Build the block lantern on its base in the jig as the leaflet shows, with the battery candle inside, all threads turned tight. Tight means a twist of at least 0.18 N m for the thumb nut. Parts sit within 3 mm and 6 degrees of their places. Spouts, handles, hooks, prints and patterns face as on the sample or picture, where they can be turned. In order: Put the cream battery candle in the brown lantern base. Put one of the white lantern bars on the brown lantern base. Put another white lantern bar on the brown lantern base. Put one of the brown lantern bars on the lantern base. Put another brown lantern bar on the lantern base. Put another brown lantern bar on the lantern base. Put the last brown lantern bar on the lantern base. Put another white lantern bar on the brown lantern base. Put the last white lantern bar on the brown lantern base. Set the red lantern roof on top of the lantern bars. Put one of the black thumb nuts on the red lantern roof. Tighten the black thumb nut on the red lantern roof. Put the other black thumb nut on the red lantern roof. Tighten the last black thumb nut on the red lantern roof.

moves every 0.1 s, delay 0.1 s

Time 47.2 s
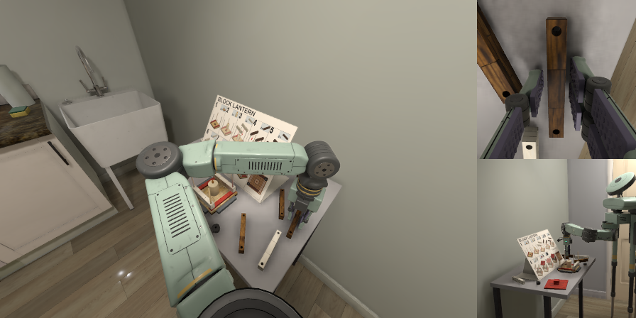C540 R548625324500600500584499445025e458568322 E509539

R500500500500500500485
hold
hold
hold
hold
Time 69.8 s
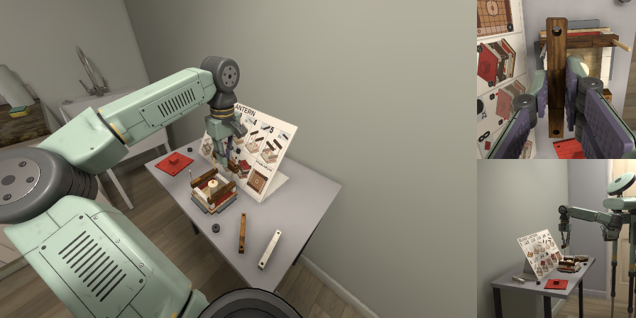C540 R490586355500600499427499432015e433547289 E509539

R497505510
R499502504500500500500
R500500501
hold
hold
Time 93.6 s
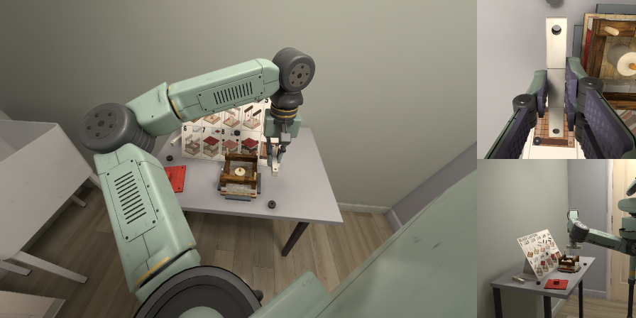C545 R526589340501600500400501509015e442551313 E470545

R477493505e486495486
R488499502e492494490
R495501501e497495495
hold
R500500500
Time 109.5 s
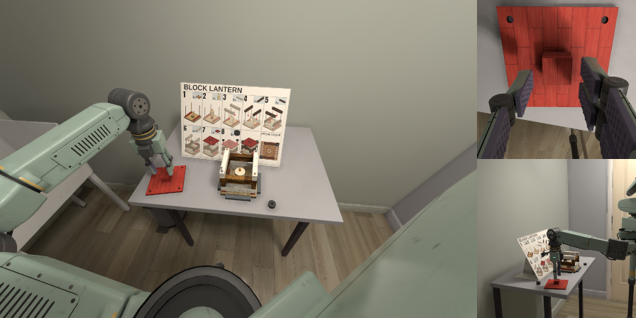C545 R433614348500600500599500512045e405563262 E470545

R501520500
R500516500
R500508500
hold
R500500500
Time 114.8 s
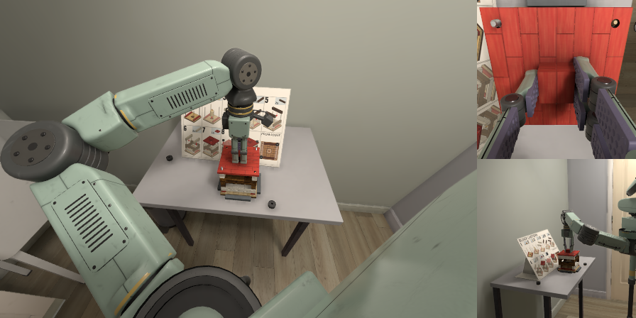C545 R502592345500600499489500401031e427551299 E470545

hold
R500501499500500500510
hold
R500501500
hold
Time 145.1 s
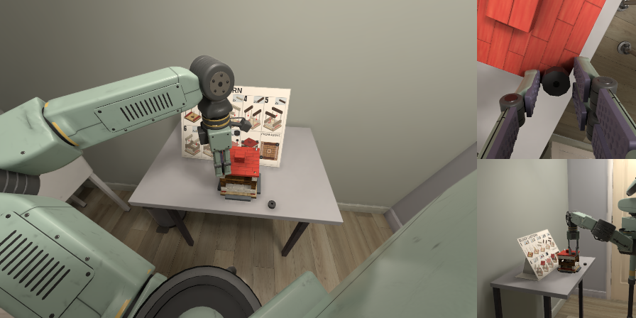C545 R488592333500600500536500407032e417543279 E470545

R500500500500441500500e500499499
R500500500500441500500e500502501
R500500500500441500500e500500500
R500500500500442500500e500500500
R500500500500442500500e500502502
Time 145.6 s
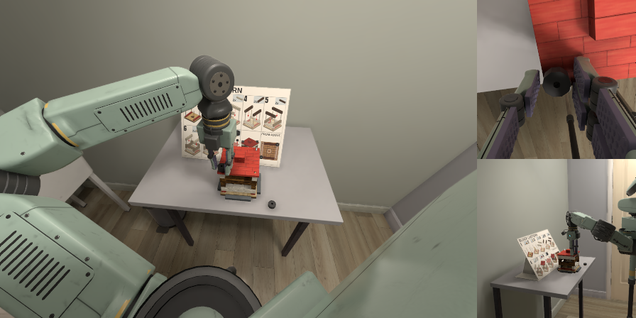C545 R488592333500600500599500484032e417544279 E470545

R500500500499442500500e501499500
R500500500499441500500e501498500
R500500500500443500500e500502501
R500500500500452500500e499504502
R500500500500463500500
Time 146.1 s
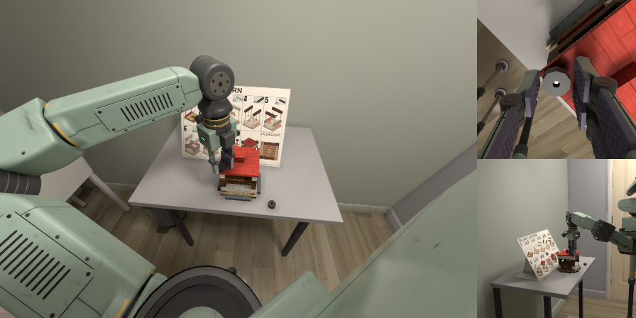C545 R488592333500600500565500576032e417544279 E470545

R500500500500479500500
hold
hold
hold
R500500500500500500487
hold
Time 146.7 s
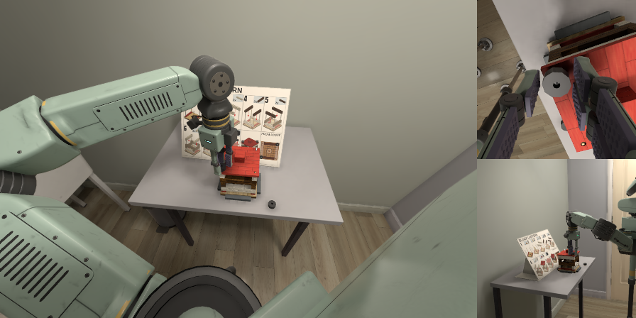C545 R488592333500600500544500590032e417542278 E470545

hold
hold
hold
hold
R500500500500500500491
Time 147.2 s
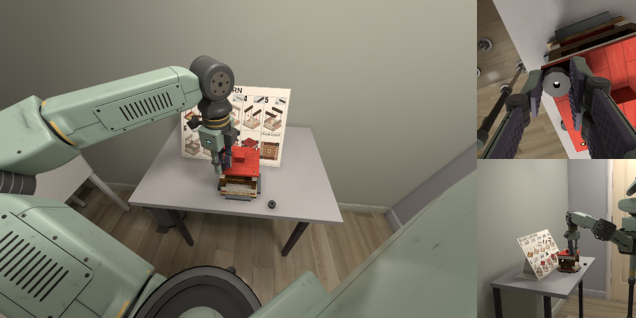C545 R488592333500600500544500590024e417542278 E470545

hold
R500500500500506500500
R500500500500518500500e498511507
R500500500500532500500
R500500500500546500500
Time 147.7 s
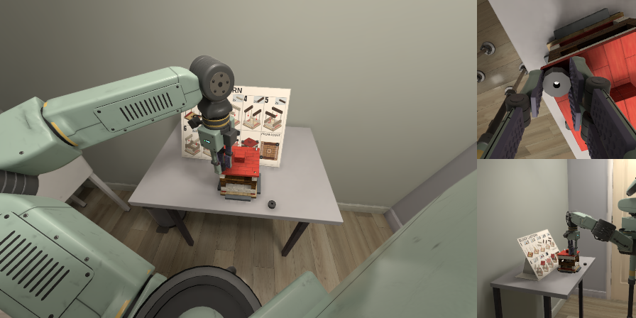C545 R488592333500600500553500585024e417544279 E470545

R500500500500554500500e497521512
R500500500500559500500e498515508
R500500500500559500500e500503502
R500500500500558500500e500502501
R500500500500558500500e499500499
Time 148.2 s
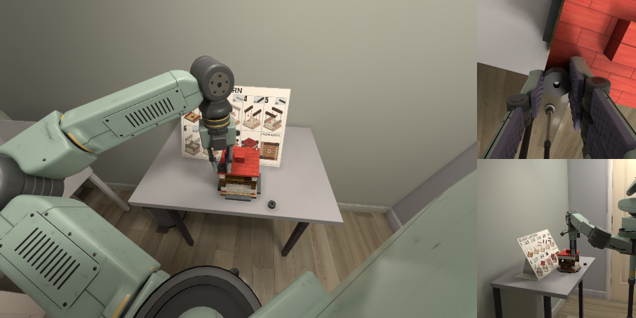C545 R488592333500600500600500508024e416552283 E470545

R500500500500558500500e499500499
R500500500500557500500e499501500
R499500500500559499500e499501499
R499500500500559499500e499503500
R500500500500559500500e499500499
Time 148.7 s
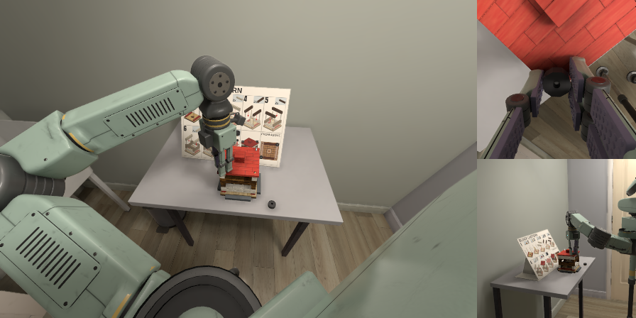C545 R488593333500600500558500419024e416552284 E470545

R500500500500559500500e500496498
R500500500500559500500e500498499
R499500500500558499500e499500498
R499500500500559500500e500502501
R499500500500552500500e500500500
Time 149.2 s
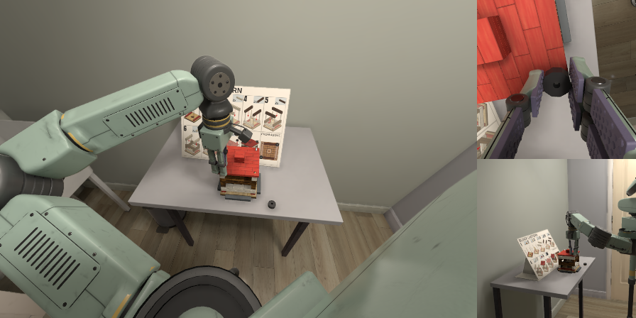C545 R488592333500600500459500409024e416552283 E470545

R500500500500542500500
R499500500500528500500
hold
R499500500500504500500
hold
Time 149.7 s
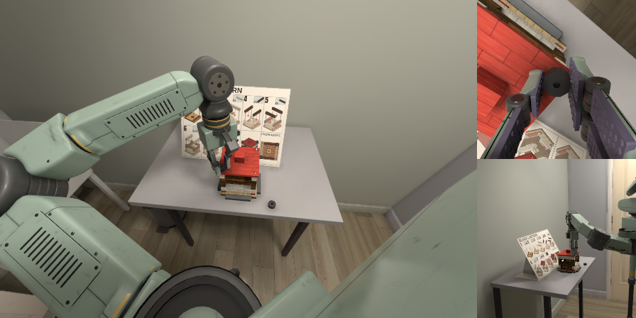C545 R488593333500600500414500449024e415554284 E470545

hold
R500500500500501500513
hold
hold
hold
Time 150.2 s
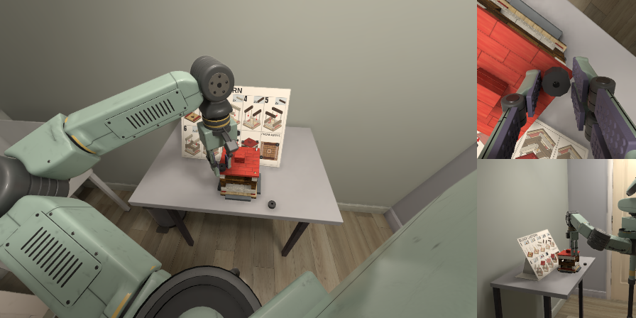C545 R488593333500600500413500451034e416554285 E470545

R500500500
hold
R500497500
R500490500
R504484499500498500500
R510481497500496500500
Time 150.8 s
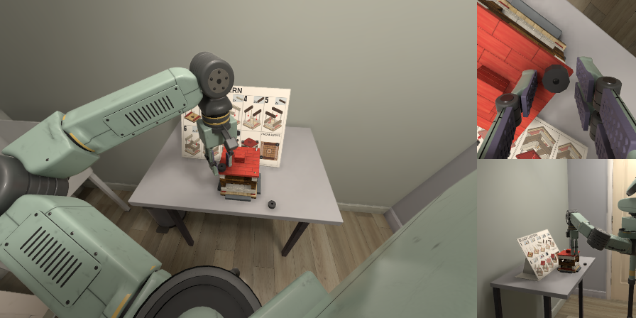C545 R488590333500600500413500450037e416554285 E470545

R520484493500487500500
R530489490500473500500e516468502
R535495488500462500500e519466503
R534498489500458500500e517481511
R534501489500456499500e516494519
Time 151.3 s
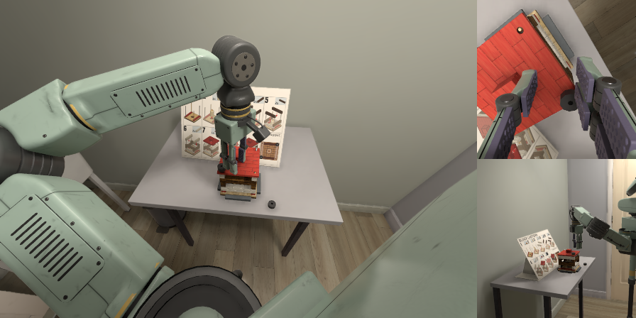C545 R501584329500600500441500420037e422541286 E470545

R534503489500456499500e516503525
R532506489499457500500e517507528
R531510489499456500500e518509528
R529516491500456499500e516510525
R526522492501456499500e514507519
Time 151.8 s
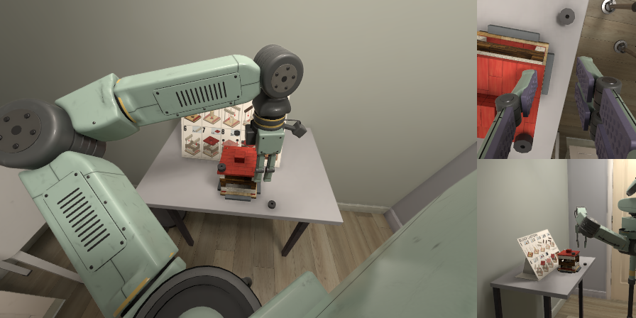C545 R518587323500600500514500401037e431541298 E470545

R521527493500455500500e512508517
R516530494500455500500e510512516
R512534496500459500500e506516515
R508538497500467499500e504512509
R506537498500477499500
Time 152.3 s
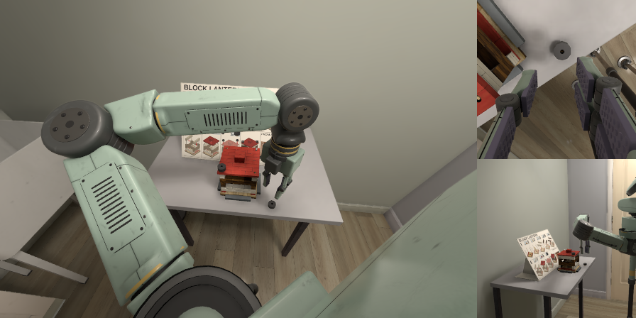C545 R527603320500600500578500438037e438546308 E470545

R503527499
R501516500500497500500
hold
R500501500
hold
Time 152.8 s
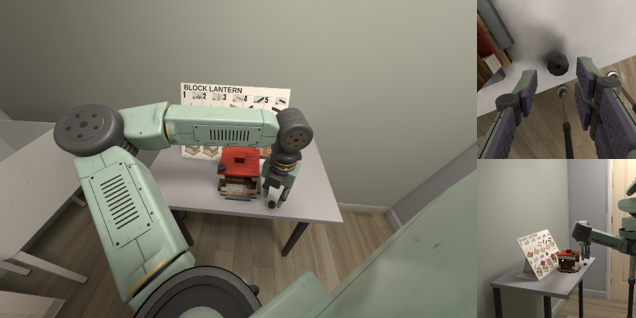C545 R528613320500600500586500450037e438549310 E470545

hold
R500505500
R501512500
R501519500
R501522500
R501520500
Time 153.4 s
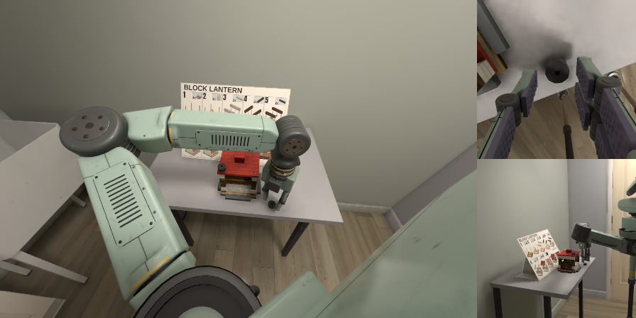C545 R528618320500600500586500450037e439551311 E470545

R500515499
R500508500501501499500
hold
R500500500500500500500
R500500500
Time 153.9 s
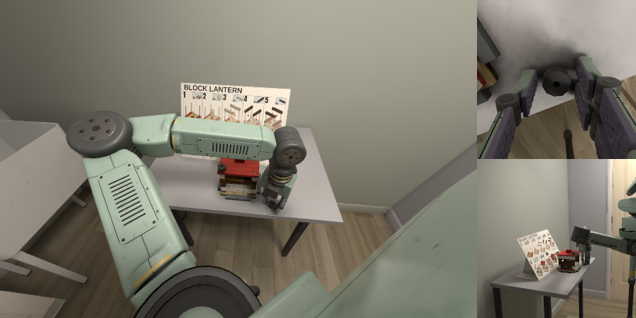C545 R529624320501600500586500449037e439553312 E470545

R500500500500500500482
hold
hold
hold
hold
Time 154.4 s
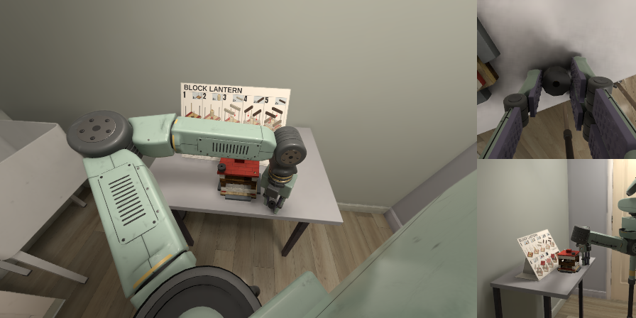C545 R529624320501600500586500449025e439553312 E470545

hold
hold
R500500500500500500492
R500499500
R500493500
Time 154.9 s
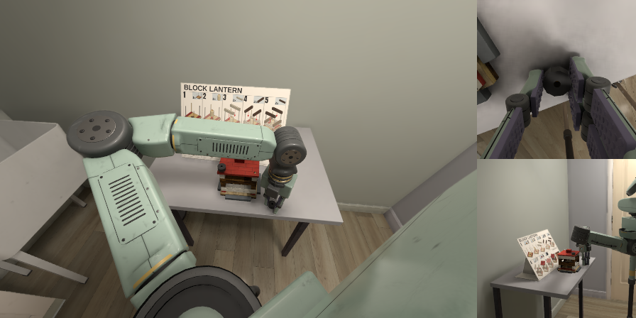C545 R529624320501600500586500449024e439553312 E470545

R500485501
R499472502500498500500
R499461503500494500500e499488494
R498459504500481501500e500496498
R498462507499467501500e501494498
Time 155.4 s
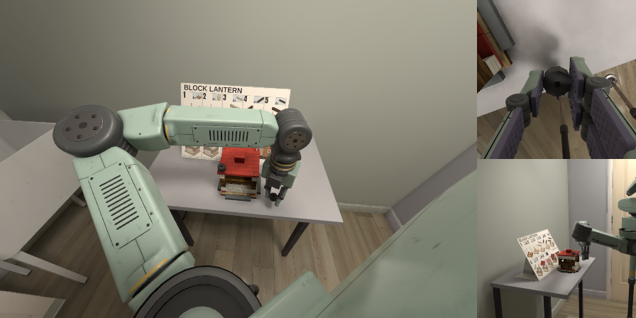C545 R528611321501600501589500455024e438550310 E470545

R497467510499458500500e503495499
R496470512500456500500e501488495
R495473515500455501500e502491497
R494476518500456501500e502489496
R493479522500455500500e502487494
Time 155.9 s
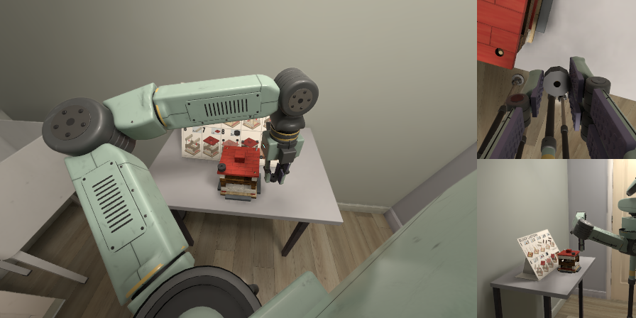C545 R526594327500600500596500527024e438545308 E470545

R491483524500455500500e501493497
R491488526500456501500e502495499
R491491529500456501500e503492498
R490494529501456501500e503498501
R490495529501456500500e503498501
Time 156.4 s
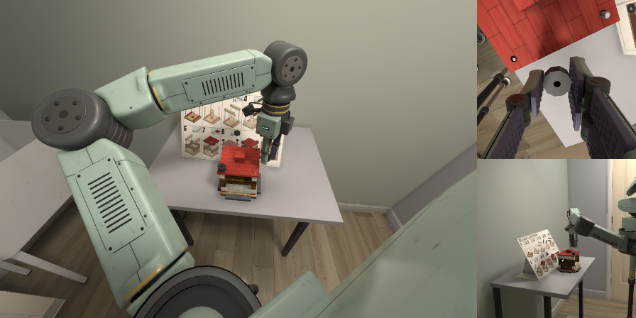C545 R522587340499600499548501588024e440541307 E470545

R489497531501457500500e504493499
R489498531501462501500
R491501525501475501500
R494504517501489500500
R497504509501496500500
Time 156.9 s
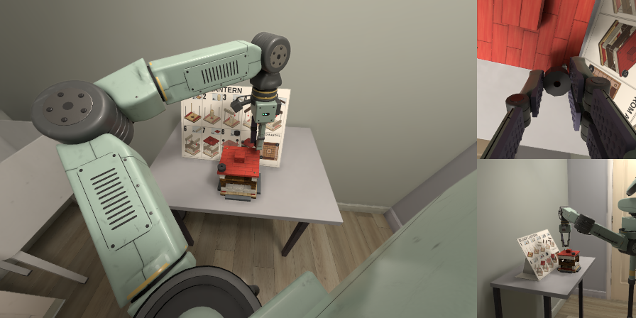C545 R516587355499600499488500599024e442538307 E470545

R500501503500499500500
hold
hold
R500504499
R500508498
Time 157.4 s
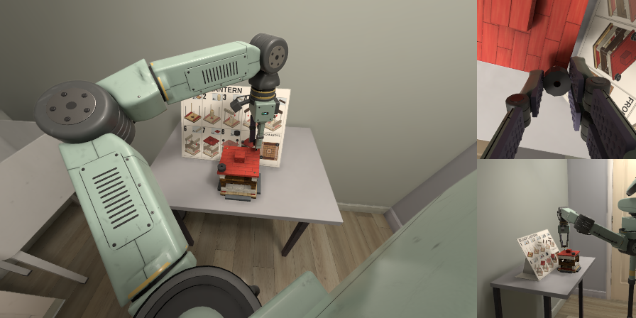C545 R516587356499600500486500599024e442539307 E470545

R500509499500501499500
R500508500
R500508500
R500507500500502500500
R500504500500511500500
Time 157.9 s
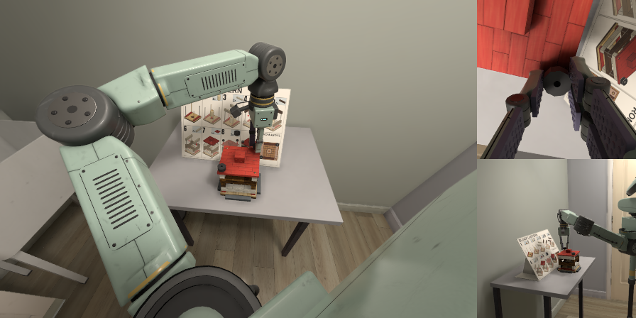C545 R516592356500600500487500599024e441540307 E470545

R499502500500523501500
R499502500500539501500
R499502500500550500500e498521509
R499502500500556500500
R500502500500558500500
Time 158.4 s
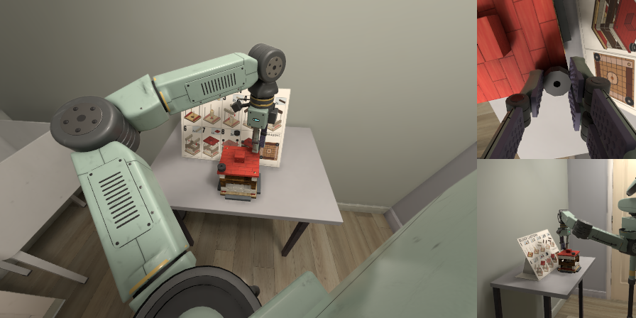C545 R516591356500600500544500590024e440545310 E470545

R500502500500559500500
R500502500500558500500e500508504
R500502500499558500500
R500502500499558500500e499501500
R500502500500559500500e499500499
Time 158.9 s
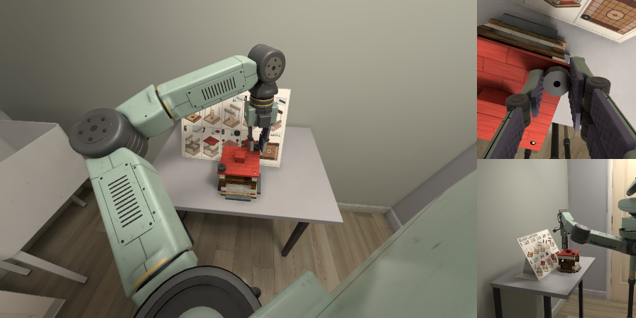C545 R516592356500600500600500497024e440553313 E470545

R500502500500557500500e500501500
R500502500499559500500e500500500
R500502500499559500500
R500502499499559500500e500498499
R500502499499558500500
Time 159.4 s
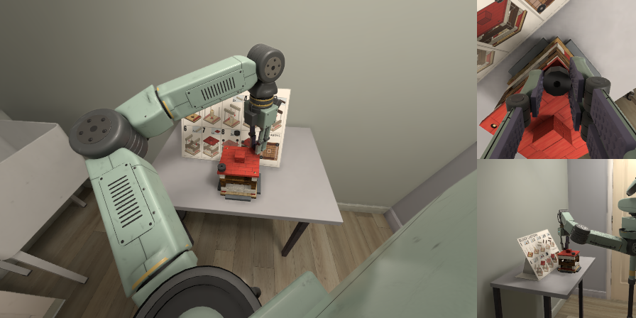C545 R516592356500600500559500419024e440553313 E470545

R500502499500558500500e500500500
R500502499499558500500e500499500
R500502499499558500500e501500501
R500502499500558500500e500500500
R500502499500559500500
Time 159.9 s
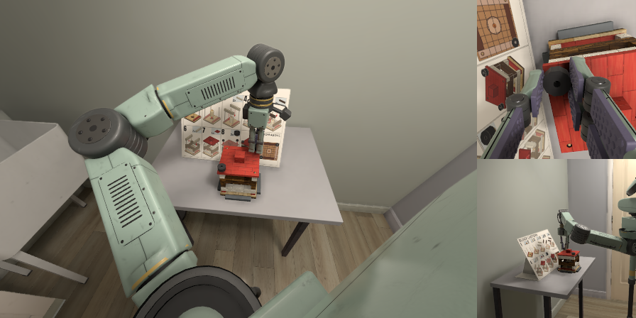C545 R516592356500600500462500407024e440553312 E470545

R500502499500558500500e500498499
R500502499500558500500e500498499
R500502499500558500500e500498499
R500502499500558500500e500500500
R500502499500558500500e499504501
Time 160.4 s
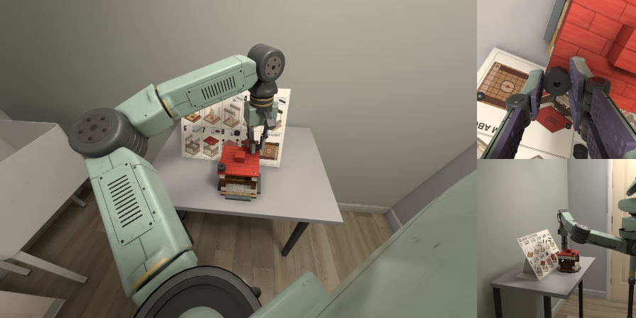C545 R516592356500600500400500494024e440552312 E470545

R499502499500558500500e499500499
R499502499500557500500
R499502499500547500500
R499502499500535500500
R499502499500519500500
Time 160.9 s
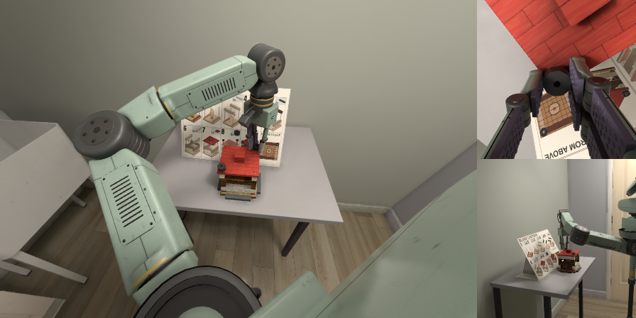C545 R516592356500600500431500572024e440555314 E470545

hold
hold
hold
R499502500500501500510
R499502500500501500508
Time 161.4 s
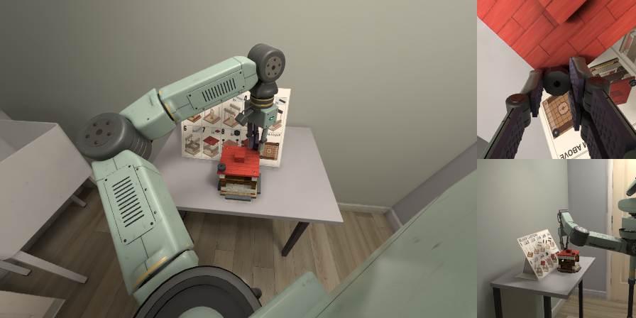C545 R516592356500600500435500576024e440556314 E470545

R499502500500500500500
hold
R500500500500494500500
R500499500500483500500
R500499500500468500500e500486495
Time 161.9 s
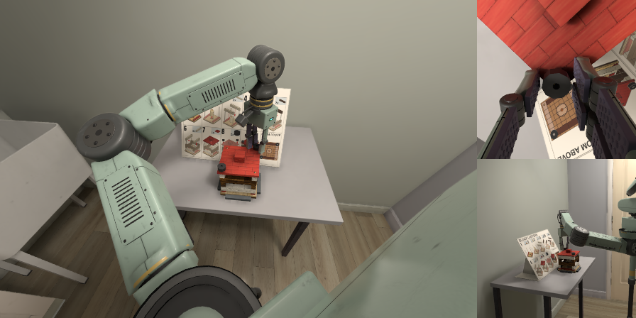C545 R516592356500600500428500570032e440555313 E470545

R500500500499454500500
R500500500500445500500
R501500500500443500500
R500499500500443500500
R500499500500442500500e501485493
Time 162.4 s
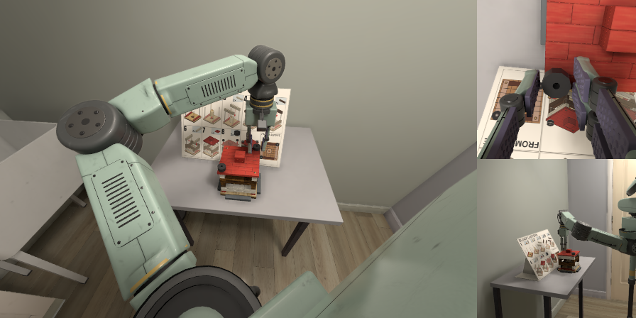C545 R516592356500600500400500494032e440548310 E470545

R500500500500442500500e499494496
R500500500500443500500e499499499
R500500500500442500500e499501500
R500500500500441500500e500500500
R500500500500441500500e499501500
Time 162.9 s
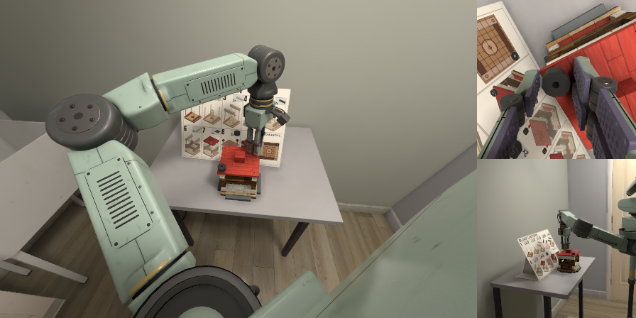C545 R516592356500600500453500412032e440544309 E470545

R500500500500442500500e500500500
R500500500500443500500e500501500
R500500500500441500500e500500500
R500499500500442500500e500500500
R500500500500442500500e500500500
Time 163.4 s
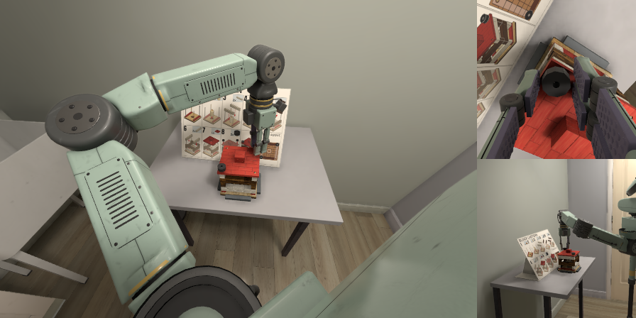C545 R516592356500600500561500421032e440544309 E470545

R500500500500443500500e500501500
R500500500500443500500e500500500
R500500500500442500500e500500500
R500500500500443500500e500499500
R500500500500442500500e500500500
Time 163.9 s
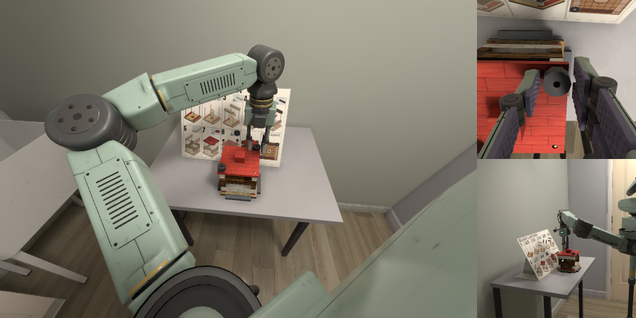C545 R516592356500600500600500501032e440544309 E470545

R500500500500442500500e500500500
R500500500500442500500e501501501
R500500500499441500500e501500501
R500500500499441500500e501500501
R500500500500442500500
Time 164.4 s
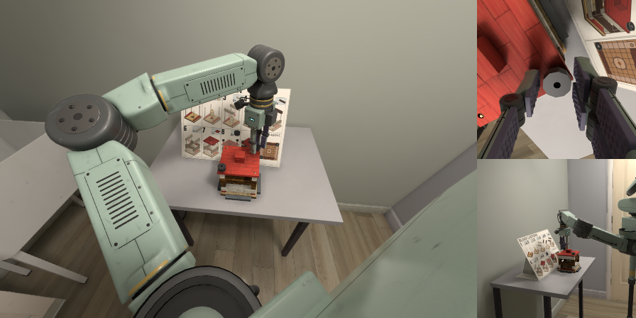C545 R516592356500600500551500586032e440544309 E470545

R500500500500448500500e502487494
R500499499500460500500
R500500500500474500500
R500500500500488500500
R500500500
